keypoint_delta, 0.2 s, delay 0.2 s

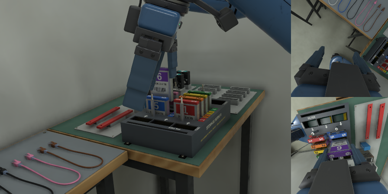R 32 179 831, 1 100 0, -84 1 55, 70. L -14 115 421, -34 94 5, 16 0 99, 94. Base. Camera 352, -2 29 96, 100 7 0

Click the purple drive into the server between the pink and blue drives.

R502523501489500506506499495 L501500500 B500500500
